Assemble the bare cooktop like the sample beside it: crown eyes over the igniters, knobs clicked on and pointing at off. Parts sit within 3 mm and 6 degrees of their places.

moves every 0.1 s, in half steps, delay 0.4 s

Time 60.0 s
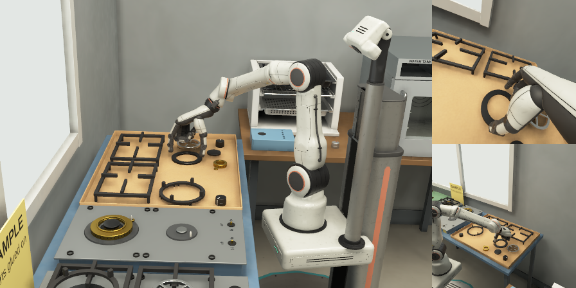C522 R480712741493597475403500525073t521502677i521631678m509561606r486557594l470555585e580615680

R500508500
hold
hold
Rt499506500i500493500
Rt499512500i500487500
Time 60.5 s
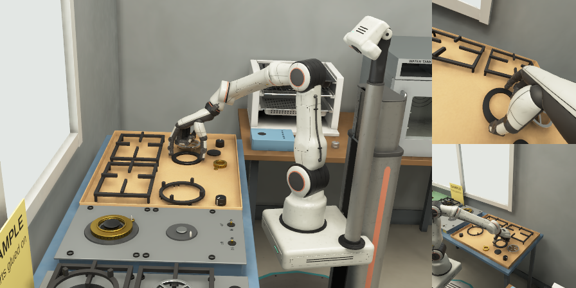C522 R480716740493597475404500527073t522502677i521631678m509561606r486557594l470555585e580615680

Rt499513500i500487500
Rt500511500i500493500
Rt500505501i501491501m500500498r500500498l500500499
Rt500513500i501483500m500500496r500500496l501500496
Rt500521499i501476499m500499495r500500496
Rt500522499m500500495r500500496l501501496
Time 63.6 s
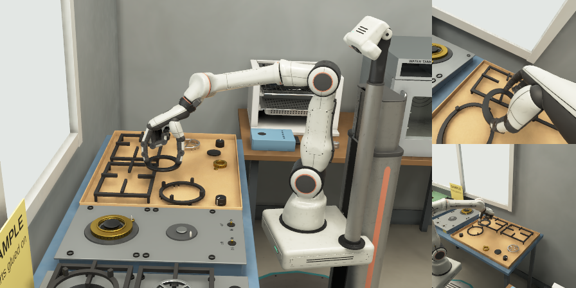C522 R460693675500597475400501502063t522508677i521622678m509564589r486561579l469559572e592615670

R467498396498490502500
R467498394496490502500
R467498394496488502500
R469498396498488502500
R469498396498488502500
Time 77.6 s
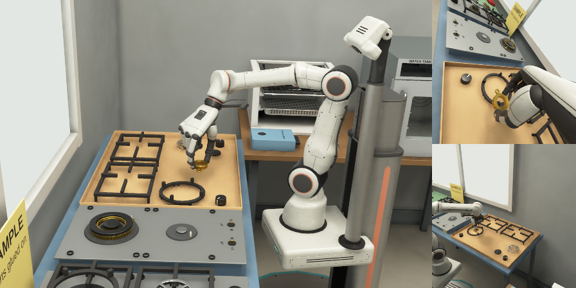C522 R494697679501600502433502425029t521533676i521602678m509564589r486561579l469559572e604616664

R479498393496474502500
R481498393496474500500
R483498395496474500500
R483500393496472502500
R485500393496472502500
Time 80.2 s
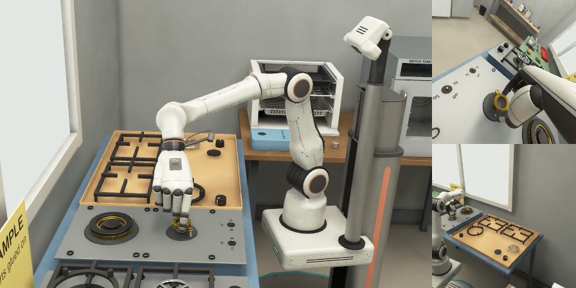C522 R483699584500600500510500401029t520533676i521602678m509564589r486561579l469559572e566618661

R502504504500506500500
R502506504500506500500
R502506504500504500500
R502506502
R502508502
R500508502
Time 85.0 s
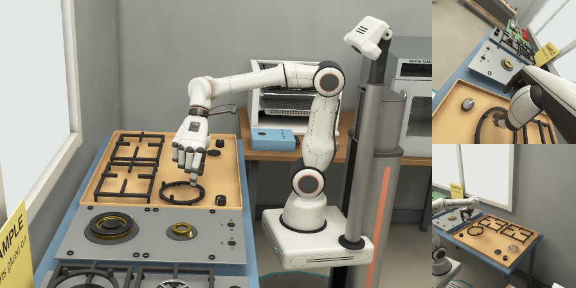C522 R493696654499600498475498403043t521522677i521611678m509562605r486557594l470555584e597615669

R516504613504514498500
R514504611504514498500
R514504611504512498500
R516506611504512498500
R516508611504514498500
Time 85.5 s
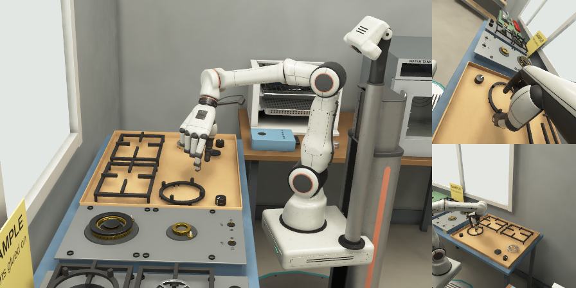C522 R497696682499600498463498407043t521522677i521611678m509562605r486557594l470555584e594615668

R516508611504514498500
R516510611504514498500
R516512611502514498500
R515516609502514498500
R513522609504514498500
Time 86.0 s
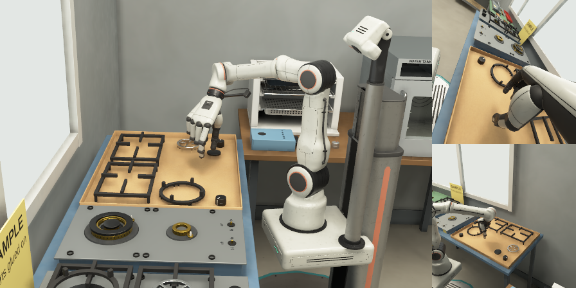C522 R502697715499600499450498413043t521522677i521611678m509562605r486557594l470555584e584615676

R513532601504512500500
R511548579504510500500
R508558554504508500500
R504554526
R501538508
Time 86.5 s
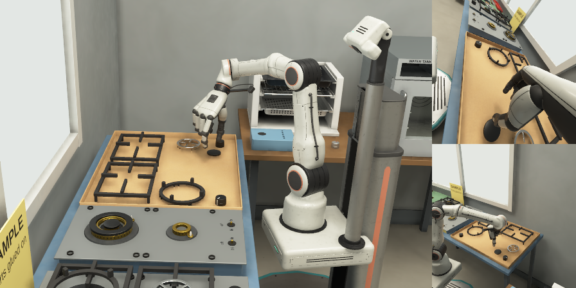C522 R505701742500600499440499420043t521522677i521611678m509562605r486557594l470555584e577617688

R500518500
hold
hold
hold
hold
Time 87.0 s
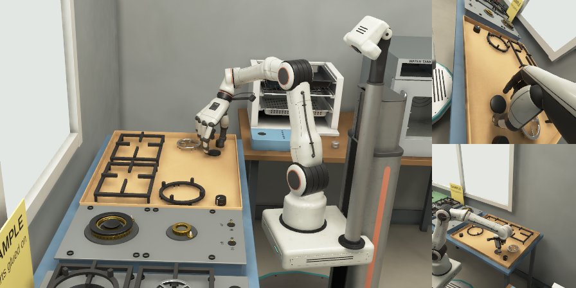C522 R507714754500600499436499423043t521522677i521611678m509562605r486557594l470555584e573620698

hold
R500500498
R500500496
hold
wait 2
R502508500
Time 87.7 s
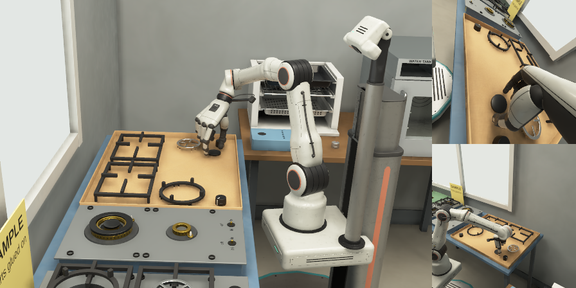C522 R507714754500600500436500423043t521522677i521611678m509562605r486557594l470555584e573620697

R502514500500502500500
R502516500
R502512500
R502510500t500504500i500497500
Rt500506500i500495500
hold
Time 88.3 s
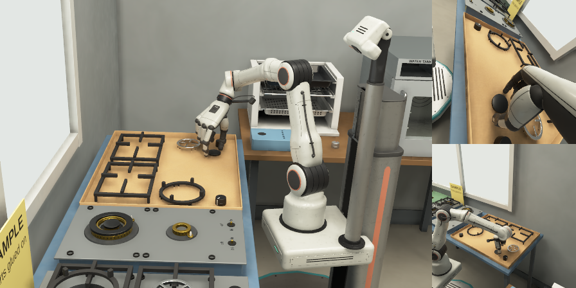C522 R507716754500600500435500424043t521522677i521611678m509562605r486557594l470555584e573620698

hold
Rt500506500
hold
Rt500501500i500495500
hold
hold
Ri500495500
hold
hold
Ri501494500
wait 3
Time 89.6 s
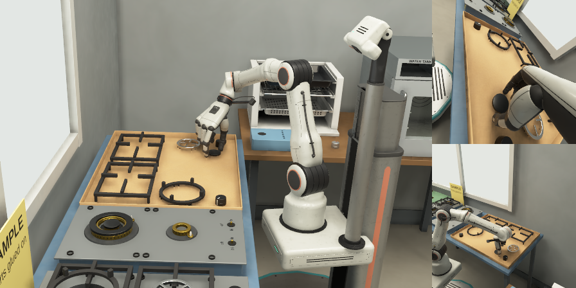C522 R507716754500600500435500424042t521522677i521608678m509562605r486557594l470555584e573620698

Ri500494500
hold
Ri500493500
hold
Ri501492499
Ri501491499
Rt500502500
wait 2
Ri500494500
hold
Ri500493500
Ri500492500
Ri501491499
Ri501490499
Ri501489499
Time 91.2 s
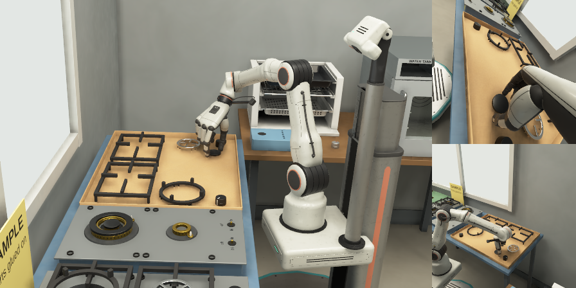C522 R507716754499600499435499424040t521522677i521603679m509562605r486557594l470555584e573620698

Rt500505500i501493499
Rt501510499i502489498m500500497r500500497l500501497
R502512502502500498500t501515498i502484496m500499495r500500496l501500496
Rr500500496l501501496
Rm500500495r500500496l501501496
Rm500500495r500500496
Rm500500496r500501496l501501497
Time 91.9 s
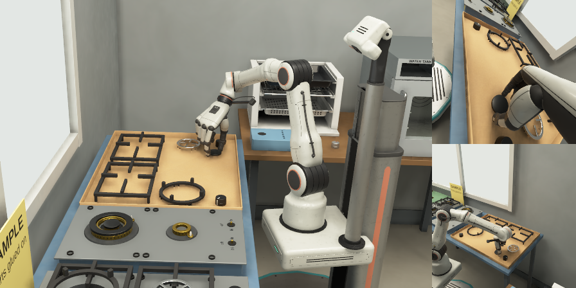C522 R507716754499600500435499424035t521524677i521599679m509562603r486557592l470556583e573620698

Rm500500496r500501496l500501497
Rm500500496r500501496l500501497
R502506500m500500496r500501496l500501497
R502488500m500501497l500501497
R500464498m500502498r499502498l500501498
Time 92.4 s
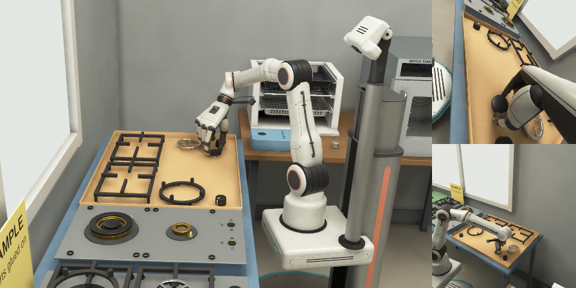C522 R507716754500600500435500424034t521524677i521597678m509561596r486558585l470557577e573620698

R489440485
R475430464
R466442436m500501499r500502499
R462458414
R463472400
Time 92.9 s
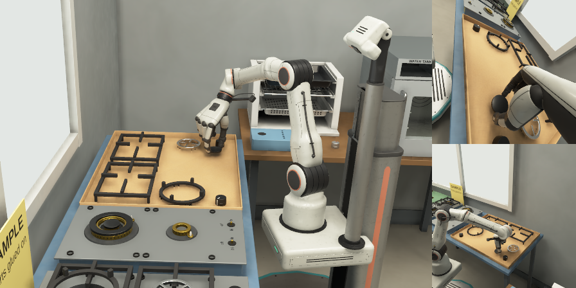C522 R507712754500600500435500424034t521524677i521597678m509563590r486559580l469559573e573620697

R467480396
R471486394
R473488394
R475492393
R477494393
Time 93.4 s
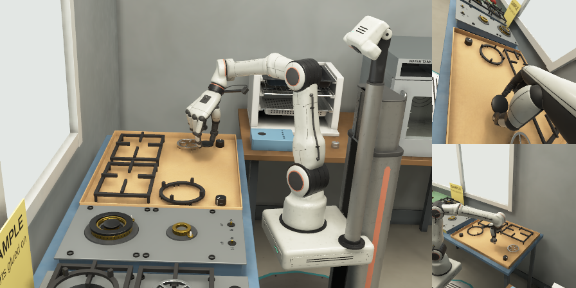C522 R497699733501600501435501424035t521524677i521597678m509564589r486561580l469559572e577616684

R479492391
R479492391496500502500
R481494393
R481496393
R483496391
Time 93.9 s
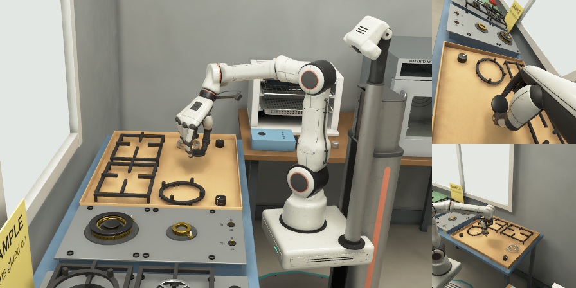C522 R489697701501600501435502424035t521524677i521597678m509564589r486561580l469559572e589614670

R485496391
R485496391
R487498393
R487498391
R489498391
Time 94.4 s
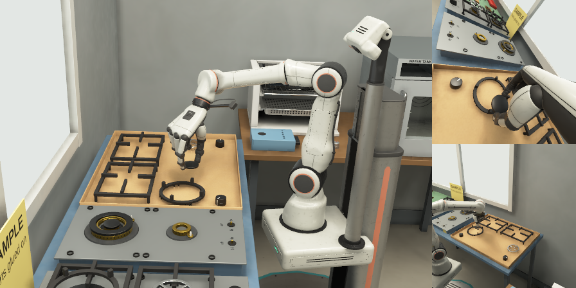C522 R484696671501600501435501424035t521524677i521597678m509564589r486561580l469559572e598615668

R489498393
R491498390
R493498390
R493498390
R495498390
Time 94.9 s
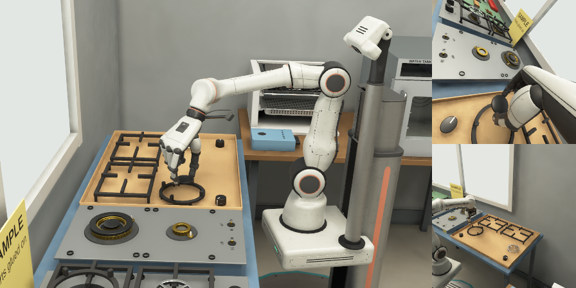C522 R481696645501600501435502424035t521524677i521597678m509564589r486561580l469559572e600615671

R497500390
R501500392
R505502393
R509502399
R512504409
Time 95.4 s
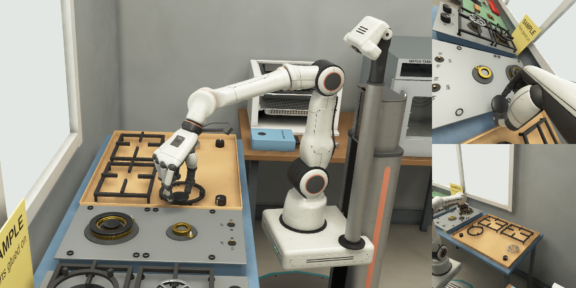C522 R479696614501600501435502424035t521524677i521597678m509564589r486561580l469559572e594615673

R516508435
R515510461
R511504483
R502500498
hold
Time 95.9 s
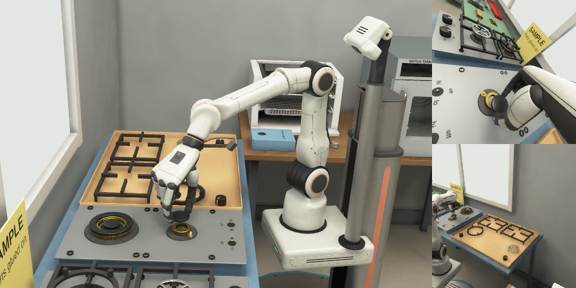C522 R481697587500600501435501424035t521524677i521597678m509564589r486561580l469559572e585615669

R500498502498500500500
hold
hold
R500502504
R500506504
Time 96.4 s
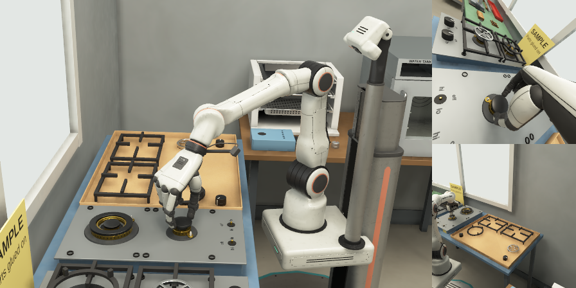C522 R482699583499600500435500424035t521524677i521597678m509564589r486561580l469559572e584615669

R500508504
R500508504
R502506502
R502506502
R500506502
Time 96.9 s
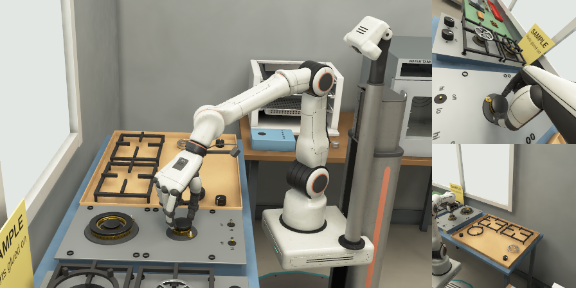C522 R482700584500600500435500424035t521524677i521597678m509564589r486561580l469559572e584615669

R500506502
hold
hold
hold
R500502502t500508499i501492499
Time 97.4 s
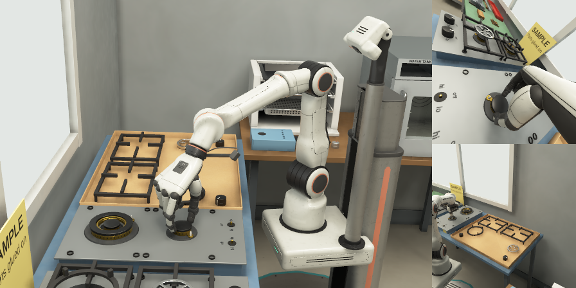C522 R482702584499600500435499424035t521524677i521597678m509564589r486561580l469559572e584615668

Rt500501500i500499500
Rt500499500i500501500
Rt500498500i500501500
Rt500498500i500502500
Rt500498500i500502500
Rt500494500i500510500m500499505r500498503l501498503
Rt500491500i500515500m500499508r500496505l500499505
R502498502t500494500m499499508r500496506l501496506
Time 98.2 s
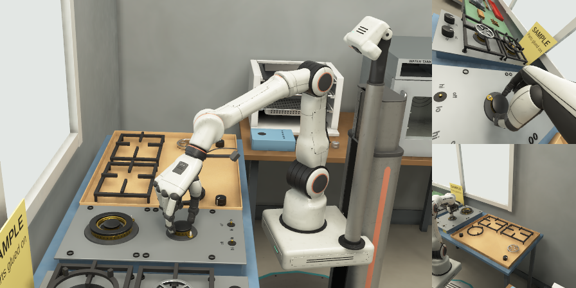C522 R482703584500600500435500424038t521522677i521599678m509564589r486561580l469559572e584615668

Rt500499500m499500508r500499508l501498507
Rt500503500m500499507r500500506l500500504
Rm500499506r500501505l500501504
R498492504i501500500r500500503
R493476513r500500503
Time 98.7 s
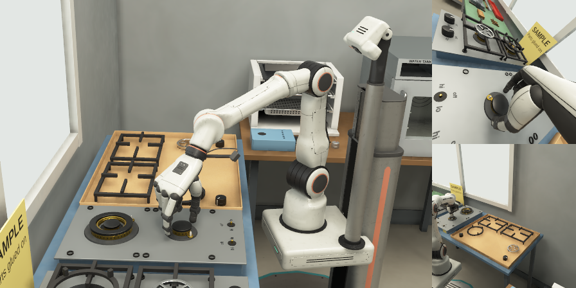C522 R483703584499600500435499424053t521514677i521615678m509563598r486557586l469556578e584615668

R490466533500502500500l501499501
R488466563500504500500l501499501
R490474589500506500500
R493484603500506500500
R497490608500506498500t501505500i500496500
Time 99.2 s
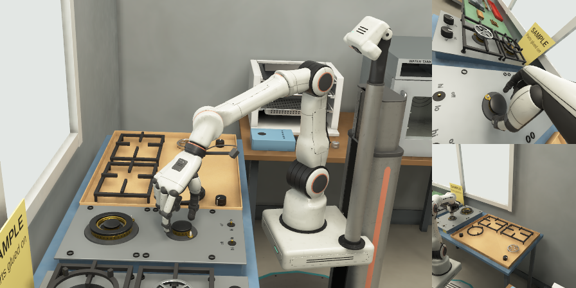C522 R481699587499600500435499424050t521517677i522615678m509562605r486557594l469556584e585614669

R501492610502506498500t501510500i500490500
R503494610504508500500t500512500i499488500
R508496612504508500500t500501500i500498500
R507498610502506498500t500505499i500495499m500500499r500500498l500500499
R509498610502506498500t500502500i500496500m500500501r499500500l500500501
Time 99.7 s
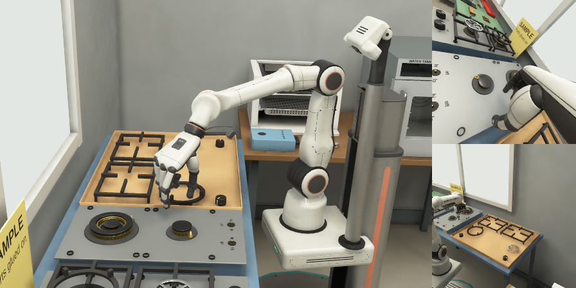C522 R479694611499600498431498428046t521520677i522613678m509562605r486557594l470555584e594615673

R509498610504506498500t500504500i500496500l500500501
R512498611504508500500t500500501r500500501
R511500609504508498500t500505500i500494499m500500498r500500498l501500498
R513500609504506498500t499500500i500499500m500501500r501500500l501500500
R514502611504506498500t500501500
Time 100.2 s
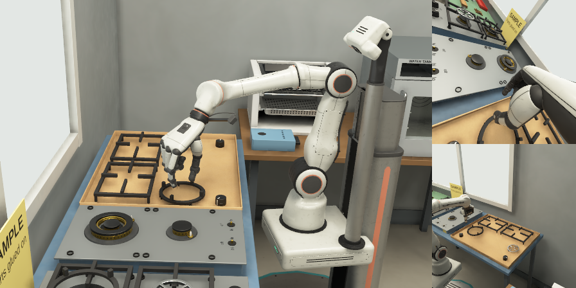C522 R482693641499600498426498433032t522529676i522603678m509561605r486557593l470555585e604616672

R515502609504506498500r500500501l500500501
R516502611504506498500m500500501
R517502609504508498500
R517504609502508496500
R517504609502506496500
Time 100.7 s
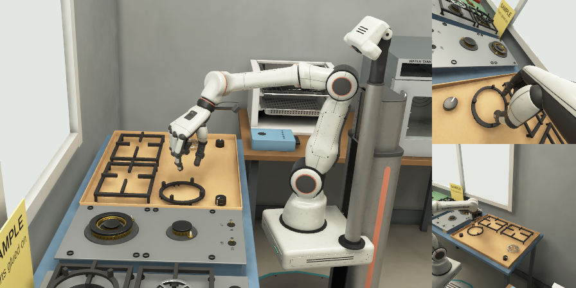C522 R485693671498600499422498438029t521531677i522601678m509562605r486557594l470555585e607617666

R519504609504506498500
R521504609504506498500
R521504607502506498500
R521504609502508498500
R523506607502508498500
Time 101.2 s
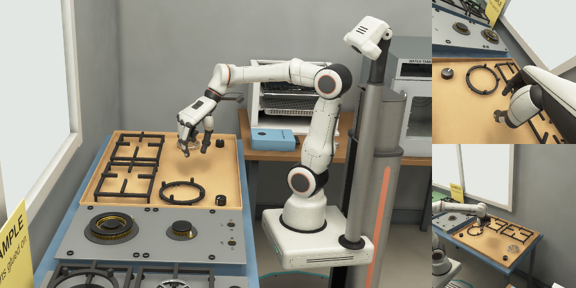C522 R490693700499600499418498443029t521531677i522601678m509562605r486557594l470555585e598615664

R525508607502506496500
R527508608504506498500
R527510606504506498500
R529510604502508498500
R531514604502508498500
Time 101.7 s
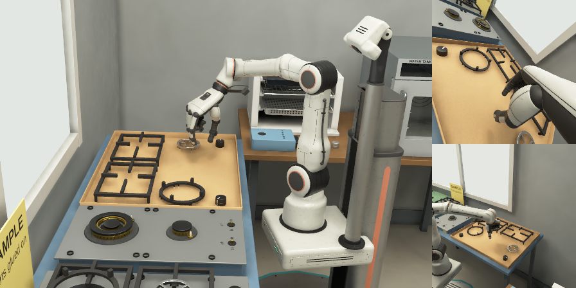C522 R496694729499600499414498448029t521531677i522601678m509562606r486557594l470555585e588614671

R533518602502506498500
R537524600502506498500
R538536590502506498500
R537550568504504500500
R529558546504504500500
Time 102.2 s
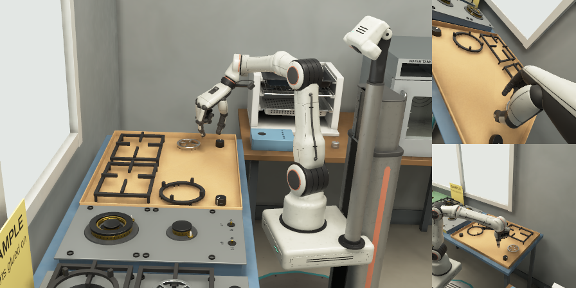C522 R504697758499600499411499454029t521531677i522601678m509562606r486557594l470555585e579616687

R517552521
R506538506
R500516498
hold
hold
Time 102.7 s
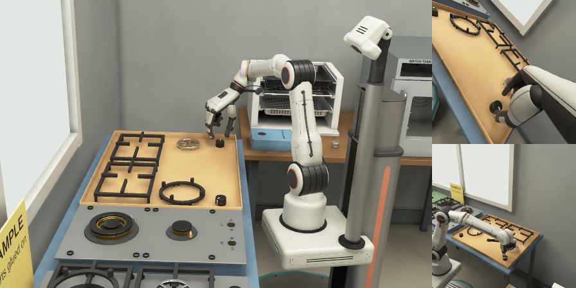C522 R513709777499600499409499458029t521531677i522601678m509562606r486557594l470555585e576621702

R500506496
R502514496500502500500
R502516498
R500510498
R500506498
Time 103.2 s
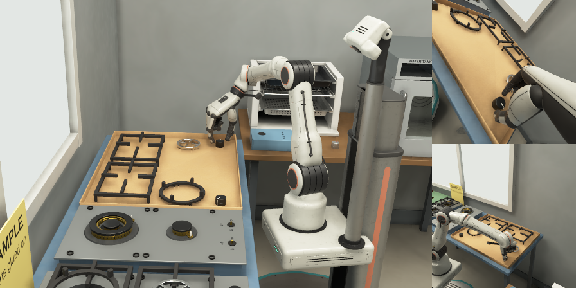C522 R514713778500600500409500458029t521531677i522601678m509562606r486557594l470555585e576621703

hold
hold
Rt500504500i500497500
Rt500506500i500494500
hold
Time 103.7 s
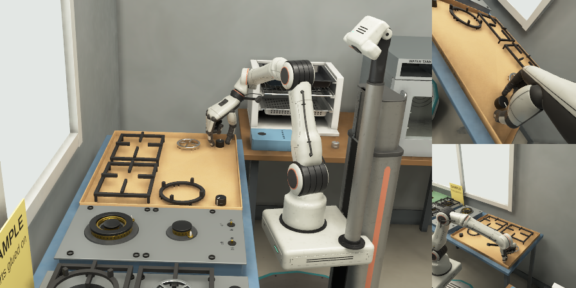C522 R514716777500600500409500459029t521531677i522601678m509562606r486557594l470555585e576621703

Rt500505500i500495500
Rt501512497i501488497m500500498r500500498l500500498
Rt499501500i499498500m499500500r499500500l501500500
Rt500508498i500491498m500500499r500500499l501500499
Rt501516496i502483496m500500495r500500496l501501497
Rt502520495i503480494
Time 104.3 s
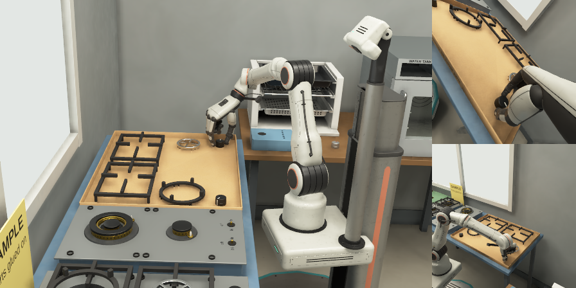C522 R514716777500600500409500459019t522538677i522595678m509562605r486557594l470555585e576621703

Rt501515496i502485495m500500495r500500496l501501496
Rt501511497i501489497m500500496r500500496l501501497
Rt501508498i501493498m500500496r500501496l501501497
Rt501511498i501491498m500500496r500501496l500501497
R500494498t501514497i501488497m500500496r500501496l500501497
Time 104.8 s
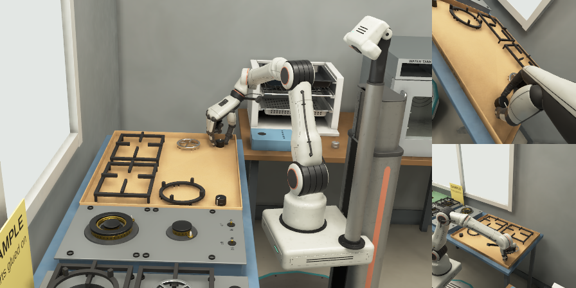C522 R514716777500600500409500459016t521540676i522592678m509562600r486557590l470556581e576621703

R500476498t501515496i502486496m500500496r500501496l500501497
R498454494t501513497i502487497m500501496r499501496l500501497
R491438485500496500500t501511497i502489497r499501497
R484430471500490498500t500510498i501490498m500502498r499502498l500501498
R478440441500482498500t500509498
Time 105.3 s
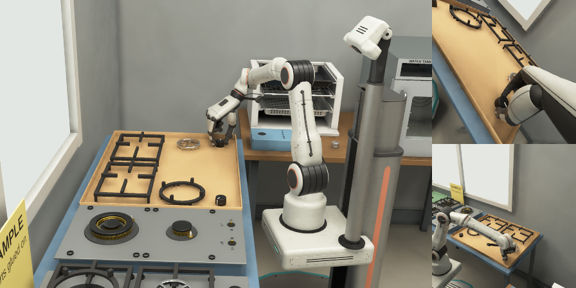C522 R514716777500600500409500459017t522540676i522593678m509562594r486558584l470558576e576621703

R476456415500476500500t501510498r500502499
R481472399500472500500t501508498i501491498
R485478393498470500500t501507498i501493498
R489486393498470500500t500505499i500495499
R491490392498470500500t500505499i501495499m500499501r500500501l501499501
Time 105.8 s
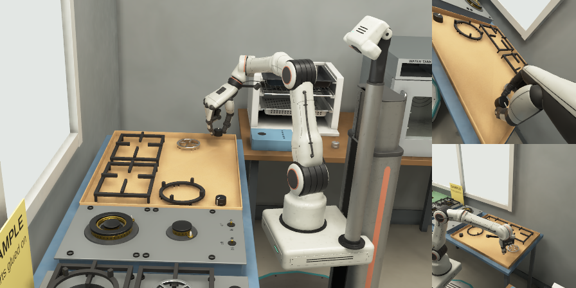C522 R510699768500600501414500450018t521539676i522593678m509564589r485560580l469560572e577618694

R493492390496468498500t500509498i501492498
R495492390496468498500t501511498i502490498
R497494392496470498500i502489498
R499496392496470500500t501511497m500501499r499501499l500501500
R499496390496470500500t501509498i501490497
